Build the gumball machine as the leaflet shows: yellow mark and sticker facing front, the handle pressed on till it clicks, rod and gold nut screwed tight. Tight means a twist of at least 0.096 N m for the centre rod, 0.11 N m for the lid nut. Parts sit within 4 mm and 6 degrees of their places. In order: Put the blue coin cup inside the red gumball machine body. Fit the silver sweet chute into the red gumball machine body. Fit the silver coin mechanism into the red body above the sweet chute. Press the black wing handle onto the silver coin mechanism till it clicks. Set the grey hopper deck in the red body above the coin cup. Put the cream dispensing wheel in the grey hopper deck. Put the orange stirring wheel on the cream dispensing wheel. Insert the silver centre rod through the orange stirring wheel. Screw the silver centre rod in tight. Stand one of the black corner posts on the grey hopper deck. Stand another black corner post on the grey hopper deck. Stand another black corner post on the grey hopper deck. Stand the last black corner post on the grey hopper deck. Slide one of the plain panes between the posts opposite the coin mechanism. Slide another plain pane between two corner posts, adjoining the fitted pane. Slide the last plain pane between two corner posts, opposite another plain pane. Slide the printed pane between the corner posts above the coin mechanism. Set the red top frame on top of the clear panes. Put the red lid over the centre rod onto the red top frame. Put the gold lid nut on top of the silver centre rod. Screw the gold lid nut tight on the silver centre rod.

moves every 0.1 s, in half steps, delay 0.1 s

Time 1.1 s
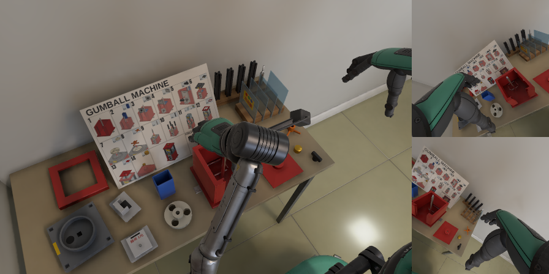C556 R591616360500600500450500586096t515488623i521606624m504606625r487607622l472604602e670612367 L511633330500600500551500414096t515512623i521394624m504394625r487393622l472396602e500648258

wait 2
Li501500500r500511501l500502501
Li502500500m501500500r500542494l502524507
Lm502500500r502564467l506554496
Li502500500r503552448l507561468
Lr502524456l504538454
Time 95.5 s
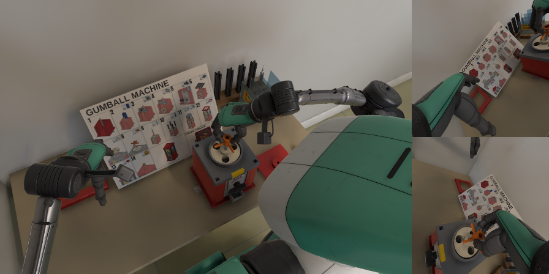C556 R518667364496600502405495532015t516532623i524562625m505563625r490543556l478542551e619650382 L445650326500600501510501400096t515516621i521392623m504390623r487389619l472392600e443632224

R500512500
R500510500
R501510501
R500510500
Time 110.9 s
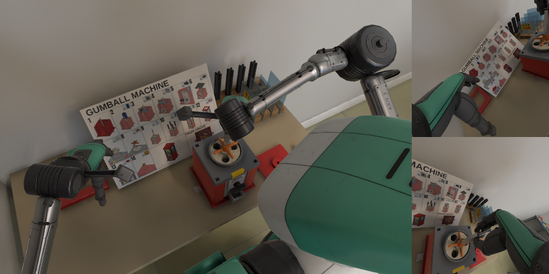C556 R518652363505600507524492597008t516534624i524560626m506555624r490540563l479539557e585600373 L445650326500600501510501400096t515516621i521392623m504390623r487389619l472392600e443632224

R501500501499566499500m500499500l500500498
R503498500500524500500t500508498r500500497l501501498e486488483
Rt500510497i499495498m500498499l501501498
Rr500501497l500501498
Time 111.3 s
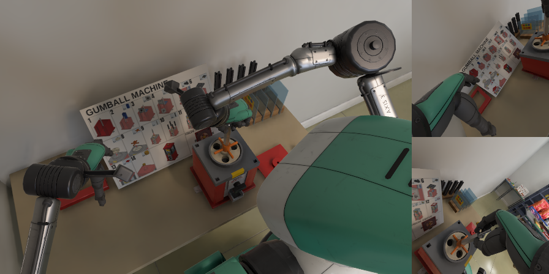C556 R518652363508600503567492574008t516534624i524559625m506554624r490540560l479540555e577591364 L444650326500600501510501400096t515516621i521392623m504390623r487389619l472392600e443632224

R503500500499498501500t500508498i499497499m500499500
R506496500496492510500t500503499i499499500r500500501l500500501e524486502
R508494503493484518500t500499500i500501500m500501500e547472499
R508496503494470514500t500498500i500501500m500502500e550464490
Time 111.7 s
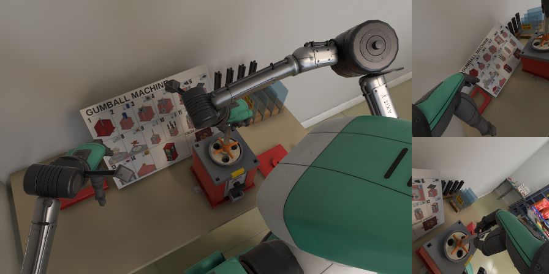C556 R518652363506600502566495575008t516533624i524559625m506554624r490541558l478541553e578590364 L444650326501600501510501400096t515516621i521392623m504390623r487389619l472392600e443632224

R506496503497454506500t500499500i500502500m500503500e545472492
R503496500499426501500t499499499i500503500m500503500
R501500499500402500500t499497499i500506500m500507500r500500501l500499501e578504525
R501500499500388500500t499496500m500509501r500499503l501499503
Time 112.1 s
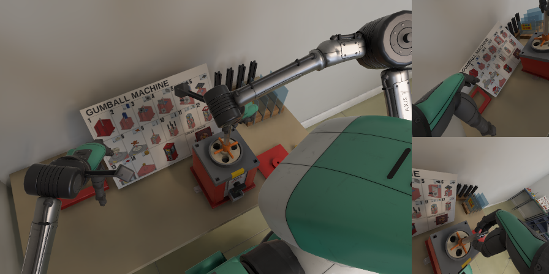C556 R518651364499600500539500592014t516529624i524561625m506556624r490541559l478541554e589585363 L445650326500600501510501400096t515516621i521392623m504390623r487389619l472392600e443632224

R500500497500386500500t499497501r500499504l501498503
R500500497501386501500t499500501m501504501r500500504l501499503
R499500499500388503500r500501503l500500502
R499498499500386503500i499500500m500501500r500500502l500500502
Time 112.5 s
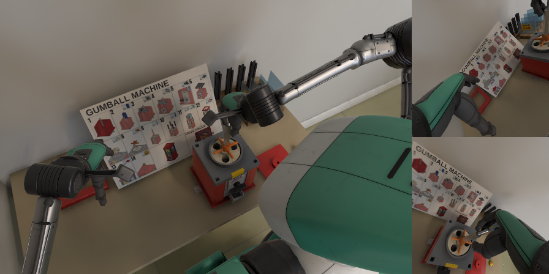C556 R519652364500600500462500592025t515526624i524566625m506565625r490540563l479539557e608592371 L445650326500600501510501400096t515516621i521392623m504390623r487389619l472392600e443632224

R500498500501386501500m500501500r500500502e582570520
R500498500501390501500l500500501
R500498500500396503500
R499498501499396504500
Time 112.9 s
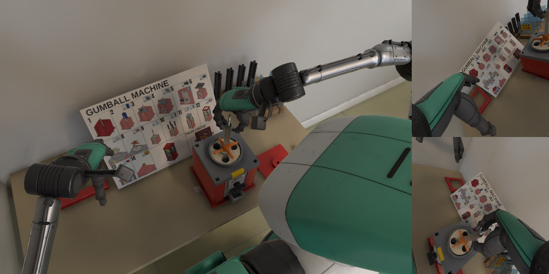C556 R519652363501600501407500537024t515527625i523566625m506566625r490540566l479539559e624606376 L445650326500600501510501400096t515516621i521392623m504390623r487389619l472392600e443632224

R499498501500394503500e491568525
R499498501500390503500
R497500503499388501500
R497498503499388501500e425530521
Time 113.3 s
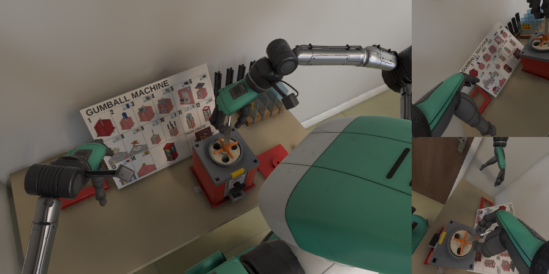C556 R519652364500600501407500464024t515527625i523566625m506566625r490540566l479539559e622618381 L445650326500600501510501400096t515516621i521392623m504390623r487389619l472392600e443632224

R499498501500388500500
R500496500501386501500e401510508
R497498500500388500500
R497498500500420500500
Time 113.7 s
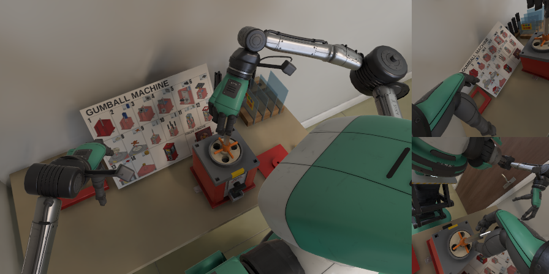C556 R518652364498600501462500408024t515527625i523566625m506566625r490540566l479539559e605623384 L445650326500600501510501400096t515516621i521392623m504390623r487389619l472392600e443632224

R499500499500462500500
hold
hold
hold
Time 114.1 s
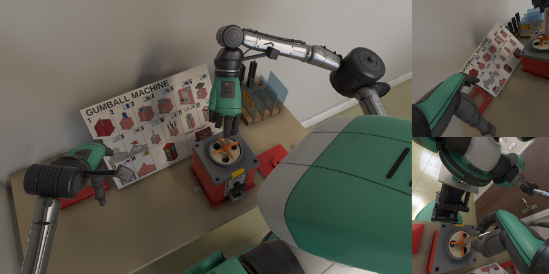C556 R518651364498600500497500400024t515527625i523566625m506566625r490540566l479539559e595624383 L445650326500600501510501400096t515516621i521392623m504390623r487389619l472392600e443632224

hold
R500500500500506497500t500505500i500497500m500496500
R500500500499516496500t500506500i500495500m500495500
R500500500497530497500e524492502
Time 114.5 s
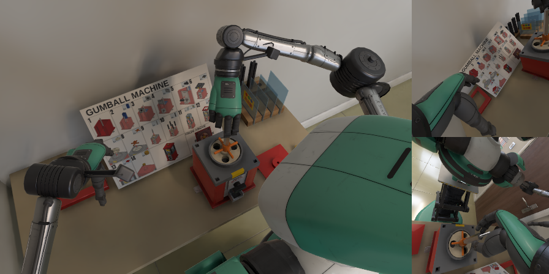C556 R518651364499600500496500400023t515528625i523566625m506566625r490540566l479539559e595624383 L445650326500600501510501400096t515516621i521392623m504390623r487389619l472392600e443632224

R501500499499544499500t500504500i500495500m500495500
R501500499500566500500t501506498i500498499m500498499r500500499
R500500500501586501500t502515495i499495498m500495497r500500497l500500498
R500500500501600501500t502515494i499496498m500495497l501500497e592482491
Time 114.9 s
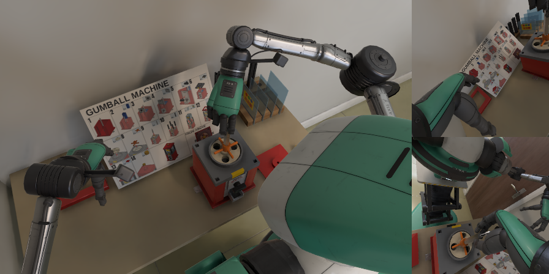C556 R518652364500600500464500407012t515533625i523560625m506560625r490540566l479539559e603623384 L445650326500600501510501400096t515516621i521392623m504390623r487389619l472392600e443632224

R501498499500608503500t502515495i499495498m499493497r500500497
R501498499499610501500t502518493i499493497m499491496r500500497l501501497
R500498497499610501500t502520492i499491497m499489495r500500497
R499498499500606500500t502520492i499491497m500488495r500500497l500500498e540454478
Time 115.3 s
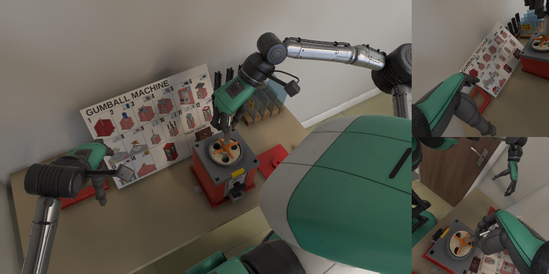C556 R518652364500600500410500456008t515536623i523559624m506561624r490540562l479539556e621619381 L445650326500600501510501400096t515516621i521392623m504390623r487389619l472392600e443632223

R500498500501604501500r500500497l500500498
R501498499500606500500t501519493m499489496l500500498
R500498500500608500500t501518494i498493498r500501497l500501498e469438486
R500498500500610500500t501516494m499489495l500501498
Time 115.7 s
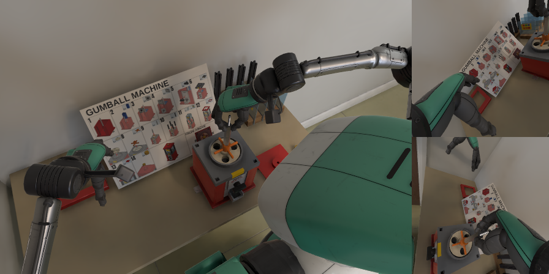C556 R518652364499600500405499530007t515537623i524558624m507561625r491540559l479540553e625609377 L445650326500600501510501400096t515516621i521392623m504390623r487389619l472392600e443632224

R501498501500612500500t501514495i499494498m500491496e422430481
R503498503499614499500t500512496m500493497r499501499l500501499
R504498504499614499500t499510496i499495498e397442470
R504496504500614497500r499502499
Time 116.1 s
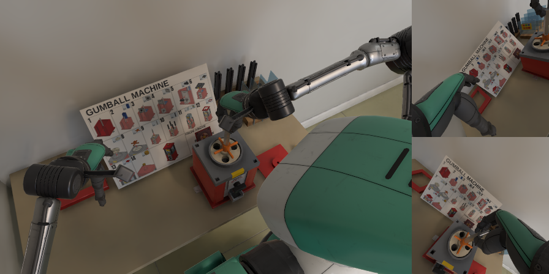C556 R518652363498600499455500589008t516536624i524558625m507560625r490541557l478541551e610596373 L444650326500600501510501400096t515516621i521392623m504390623r487389619l472392600e443632224

R504496504501614499500t498509497i499497499m499494498e400462461
R504498501500614500500m500496498e410456446
R504496501499614499500t499513496i499497499e420454436
R504496501499586499500
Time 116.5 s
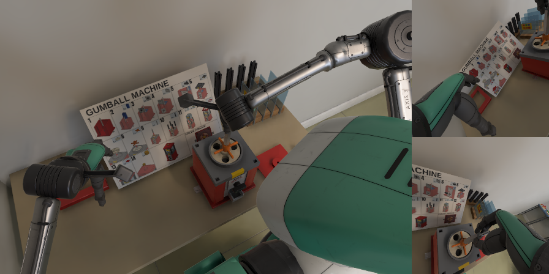C556 R517652364498600501534500594009t515534624i523557624m506558624r490543556l478542551e589587365 L444650326500600501510501400096t515516621i521392623m504390623r487389619l472392600e443632224

R504496501500542500500
hold
hold
R506498500497498500500t500512496i500499499m500498499
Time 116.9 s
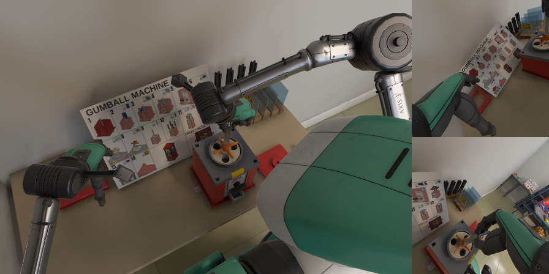C556 R517651364498600502567500574010t514533624i523557624m506558624r490543556l478542551e582584359 L444650326501600501510501400096t515516621i521392623m504390623r487389619l472392600e443632224

R506496500496494499500t500506499i500499500m500499500
R508496500496486499500t499500500i499500500m500501500
R508496500497472500500t500499500i500501500e524494502
R507498499497454500500t499500499i500502500m500502500
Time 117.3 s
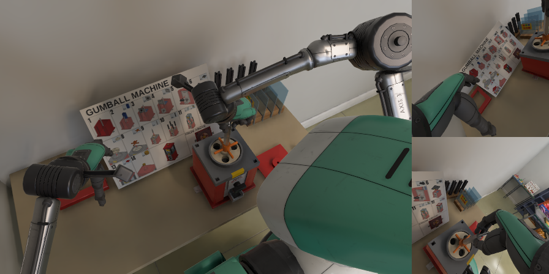C556 R518651364499600501564500577012t515531625i523558624m506558624r490543556l478542551e583584360 L444650326501600501510501400096t515516621i521392623m504390623r487389619l472392600e443632224

R504500499497426500500t499500499i500503500m500503500
R503500497497402500500t499499499i500504500m500504500e578506527
R501502499497390500500t500498500i500505501m500505501r500499502l500499503
R500500497500386500500t500498500i501504501m500504501r500498506e600530536
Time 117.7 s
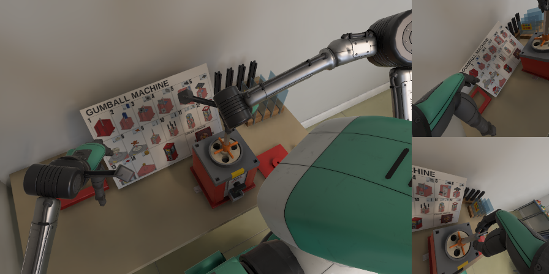C556 R519651364500600500521500598017t515529625i523561624m507561624r490543556l478542551e593584363 L445650326500600501510501400096t515516621i521392623m504390623r487389619l472392600e443632224

R499502496500386500500i501503501m500503501r500499504l501498506
R499502496499386501500i500502501r500499503e603558536
R500502497499386501500i500502500r500498504l500500503
R500500497499388501500l500500502
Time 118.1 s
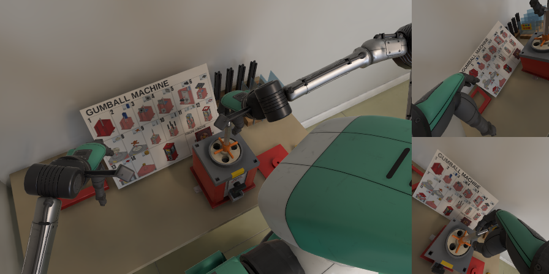C556 R519651364501600501444500583023t515527625i524565625m507566625r490541561l479539557e613592370 L445650326500600501510501400096t515516621i521392623m504390623r487389619l472392600e443632224

R500500497499390501500l500500502e561570522
R499498499499394504500r500500502
R497498500499394504500r500501501e515576527
R499498501497394503500r500501501
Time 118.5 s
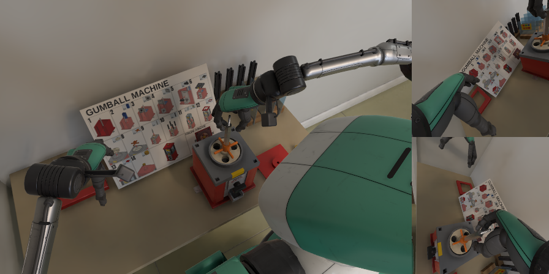C556 R519651364501600502402500520024t515527625i524567625m506566625r490539565l478539559e626606375 L445650326500600501510501400096t515516621i521392623m504390623r487389619l472392600e443632224

R500500503499392501500r500501501
R499498501499390501500
R499498501499388501500e426530522
R499498499497388500500
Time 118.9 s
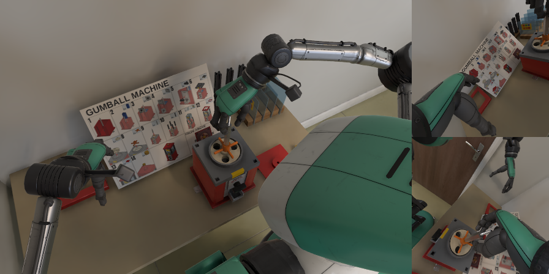C556 R519651364499600502416501446025t515527625i524567625m506566625r490540566l478539559e620618381 L445650326500600501510501400096t515516621i521392623m504390623r487389619l472392600e443632224

R500498497497388500500
R499500499497390500500e397512503
R499498501497420500500
R500498500499462499500
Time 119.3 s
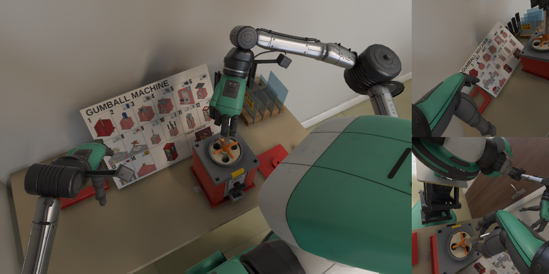C556 R519651364498600500481500402025t515527625i524567625m507566625r490540566l478539559e601622384 L445650326500600501510501400096t515516621i521392623m504390623r487389619l472392600e443632224

R501498499
hold
Rt500502500m500499500
R497502500501506499500t500506500i500496500m500495500
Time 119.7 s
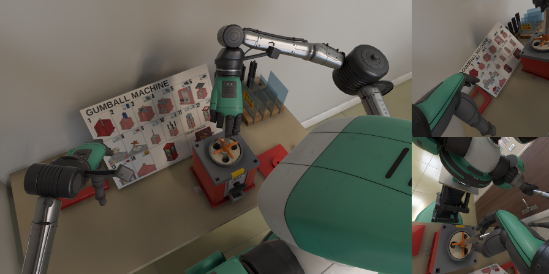C556 R519651364498600499498499400025t515527625i524567625m507566625r490540566l478539559e596622383 L445650326500600501510501400096t515516621i521392623m504390623r487389619l472392600e443632224

R497502500501512499500
R497502500499526499500t500505500i500496500m500495500
R500500500500540500500t501500500i500495500m500496500
R500500500500560500500t501505499i500499500m500499500e557492500
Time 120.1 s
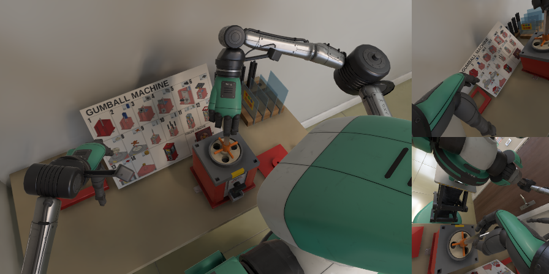C556 R518652364499600500488500401016t515531625i524563625m506561625r490540566l478539559e598622384 L445650326500600501510501400096t515516621i521392623m504390623r487389619l472392600e443632224

R500500500500580500500t501512496i499496499m499496498r500500498l501500498
R501500501500598500500t501517494i499495497m499494496r500500497
R503500500501608501500m499492496l501500497e592478485
R501498499500612503500t501515495i499496498m500491496r500500497
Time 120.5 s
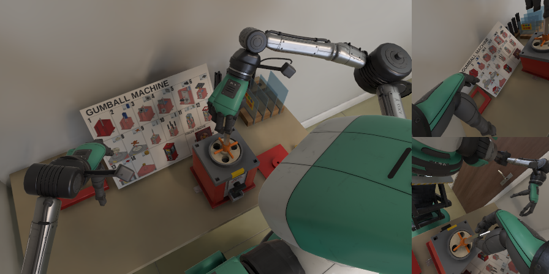C556 R518652364500600500438500421009t515536623i523558624m506561625r490540564l479539558e611621383 L445650326500600501510501400096t515516621i521392623m504390623r487389619l472392600e443632224

R500498497499610501500t502518493i499494498m500488495r500500497l501500498
R501498499499608501500t502521492i499492498m500487494l500500498e544454473
R501498499501604501500m499486494r500500497l500500498
R501498499501604501500t501519492l500500498
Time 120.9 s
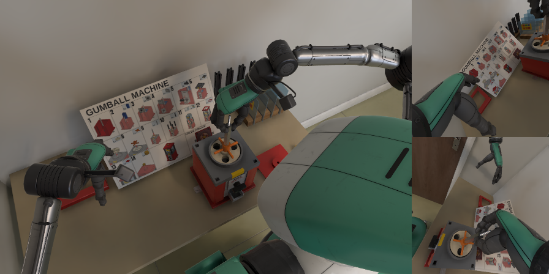C556 R518652364500600500401500488007t516538623i523558624m507561625r490540561l479540555e625613378 L445650326500600501510501400096t515516621i521392623m504390623r487389619l472392600e443632224

R500500500500606500500t500516493i498493497m499489495r500501497l500501498e473432479
R501498501501610499500t499512495i499494498m500491496l500501498
R503498503501612499500t499511496i499495498m500490496r500501498
R504498504501614499500r500501498l500501498e410434474
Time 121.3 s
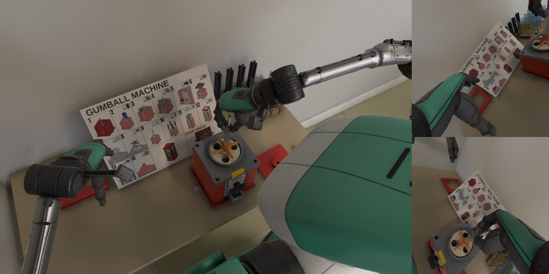C556 R518652363499600499420499559007t517538623i523559624m506561625r490541558l478540553e621600374 L445650326500600501510501400096t515516621i521392623m504390623r487389619l472392600e443632224

R506496506500614497500t499511496
R507496504500614497500t498511496r500501499l500501499e396448462
R507496504500614497500e400460461
R507496504501614499500t496512496i499496499m500493497r499502500e404476462
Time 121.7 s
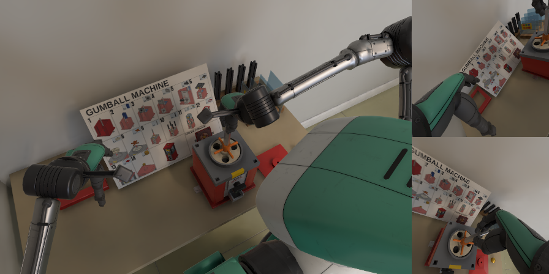C556 R517652363498600499487501599008t518536624i524558624m506560625r490542556l478541551e601588368 L444650326501600501510501400096t515516621i521392623m504390623r487389619l472392600e443632224

R507496501500614497500i499497499e413476454
R507496501500598497500i499498499e432480457
R507496501501556499500t496513496m499495498
Rt497512496i500499500m499496498
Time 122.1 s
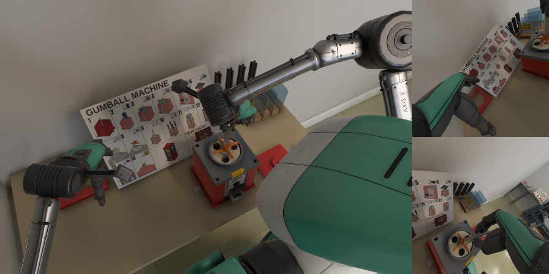C556 R517652364498600500561501580009t516534624i523557624m507559624r490543556l478542551e584583360 L444650326500600501510501400096t515516621i521392623m504390623r487389619l472392600e443632224

R508496500499502499500
Ri500500501
R507496499499498499500t498508498i499500500m500498500
R510496499497492497500t499502499i500500499m500500501 L503498500
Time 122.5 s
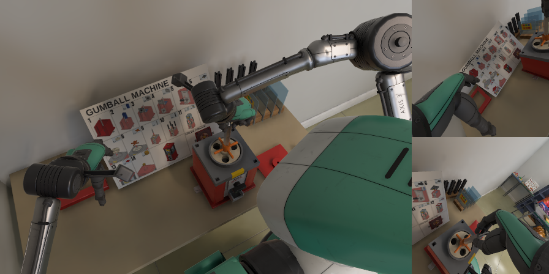C556 R517651364498600501567501574009t516533625i523557624m506558624r490543556l478542551e582583359 L444650326500600501510501400096t515516621i521392623m504390623r487389619l472392600e443632224

R513496499497482497500t500499500i500500499m500501500
R511496497499468499500t499499500i500501500m500502500
R507498499499446499500t498500499i500502500m500503499
R504500499499418499500t498500499i500503500m500504500e559498517
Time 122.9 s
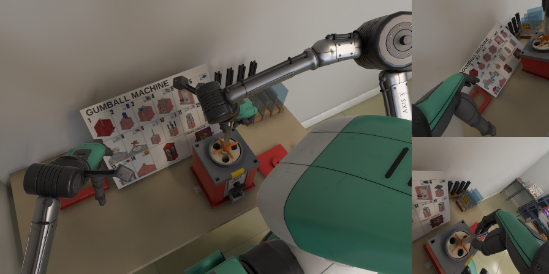C556 R519651364499600500558501582015t518529625i523558624m506559625r490543556l478542551e585583360 L445650326501600501510501400096t515516621i521392623m504390623r487389619l472392600e443632224

R504500499499398499500t498498499i500506500m500505500r500499502l500499502
R503500497500388500500i500507501m500505501r500499503l500499503
R500502497500386500500t499498500r500498506l501498506e602536537
R499500499500388500500i501502501r500500504l501499504
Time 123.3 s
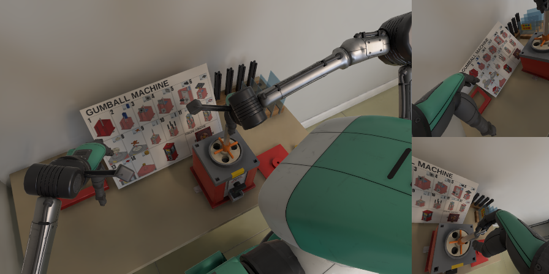C556 R519651364500600500495500600022t516528624i523564624m506565625r490542558l478541552e600585365 L445650326500600501510501400096t515516621i521392623m504390623r487389619l472392600e443632224

R499500499501388501500r500501504l500500503e600560533
R500500497501388501500r500500502l500500502
R501500499501388501500r500500502
R501500501499392501500e558572522
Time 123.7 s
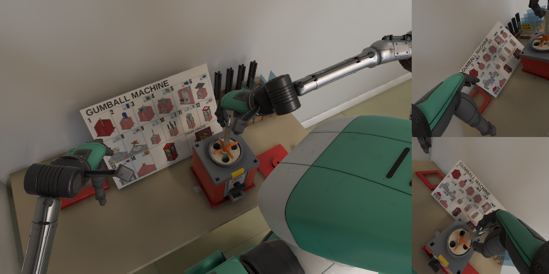C556 R519651363500600501425499566024t515527624i524567625m506566625r490542563l478540557e619596372 L445650326500600501510501400096t515516621i521392623m504390623r487389619l472392600e443632224

R500498503499394501500r500499501l501500501
R497498500499394501500i499499500e505580531
R499498499499394501500r500499501l501500501e481582535
R500500503499392501500r500499501
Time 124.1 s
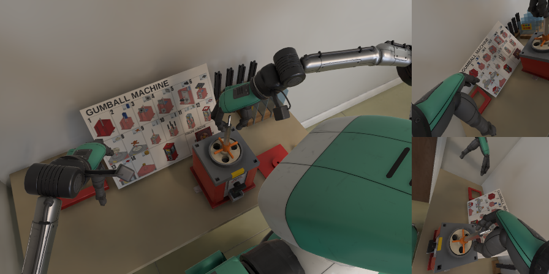C556 R519651364500600502400500495025t515527624i524566625m506567625r490541565l479540558e626611377 L445650326500600501510501400096t515516621i521392623m504390623r487389619l472392600e443632224

R500500503499390501500l500499501
R500500500499388501500
R501498499497388500500e408518515
R500498500499388499500
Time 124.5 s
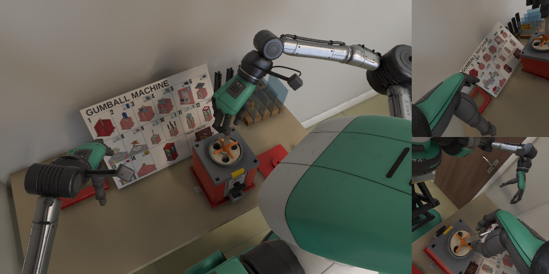C556 R519651364498600501433500426024t515527624i523566625m506566625r490540566l479539560e615622383 L445650326500600501510501400096t515516621i521392623m504390623r487389619l472392600e443632224

R499498499500394500500
R499500499500432500500
R500500500501474499500
hold
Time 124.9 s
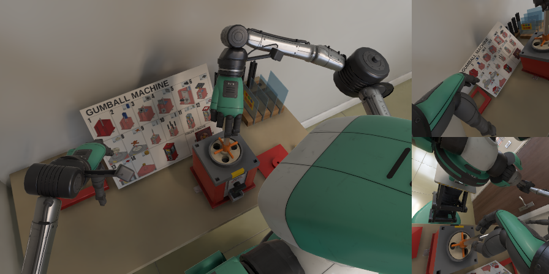C556 R519651364497600499495499400024t515527624i523566625m506566625r490540566l478539560e597625384 L445650326500600501510501400096t515516621i521392623m504390623r487389619l472392600e443632224

hold
hold
hold
R494502500499506499500t500505500i500495500m500495500e501490499
